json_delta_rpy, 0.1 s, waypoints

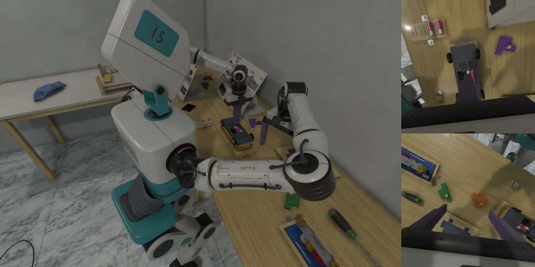R 400 -299 934, 0 0 -100, 0 100 0, 128. L 479 -5 876, 0 -1 -100, 95 -33 0, 0. Base. Camera -156 -571 1506, 44 62 -65, 79 -61 -5

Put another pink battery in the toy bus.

{"right": {"position": {"x": -0.3, "y": 0.3, "z": 0.4}}, "left": {"position": {"x": -14.0, "y": 50.9, "z": 24.8}, "rotation": {"roll": 0.5, "pitch": 0.3, "yaw": -0.1}, "grip": 0.16}, "base": {"forward": 0.1, "left": 0.1, "turn_left": 0.0}}
